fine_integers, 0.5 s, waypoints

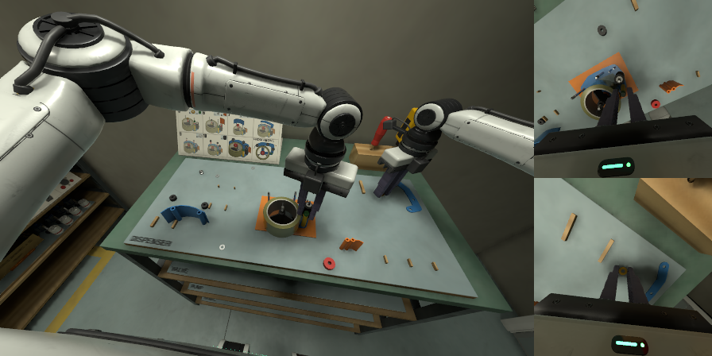R 566 -309 27, 0 0 -100, 41 -91 0, 20. L 418 -56 83, 0 0 -100, -35 -94 0, 20. Base. Head 8 45. Camera 150 11 465, 70 9 -71, 13 -99 0
56638,-30891,2701,30707,6584,-17,1962,41830,-5624,8343,-30881,5626,-11,2008,0,0,0,1311,7926

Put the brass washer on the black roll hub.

56646,-30992,2508,30671,6547,-45,1754,43292,-2421,12580,-30848,5753,-29,3008,4,-3,-2,1317,7924
